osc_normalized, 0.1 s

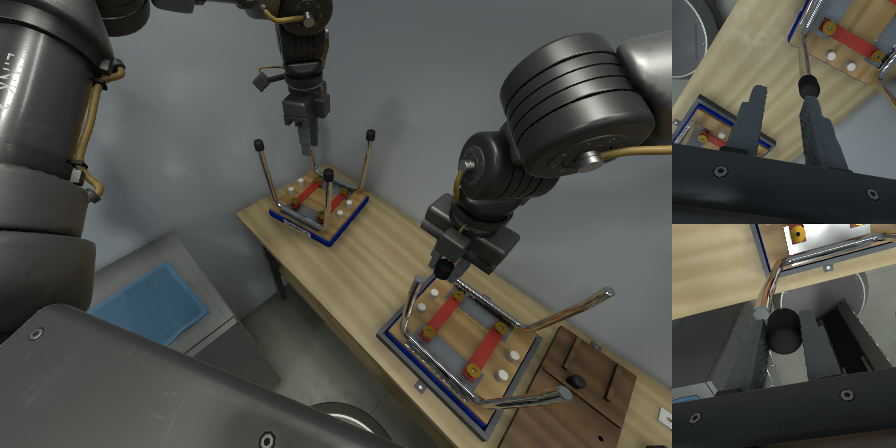R 402 -70 368, 0 0 -100, -49 -87 0, 26. L 601 250 410, 0 -1 -100, 100 -2 0, 29. Base. Camera 124 26 754, 61 21 -76, 32 -95 0

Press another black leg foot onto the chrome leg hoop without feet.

[0.008, 0.041, 0.013, -0.004, 0.000, 0.008, 0.99, 0.000, 0.000, 0.000, 0.000, 0.000, 0.000, 0.47, 0.000, 0.000, 0.000]
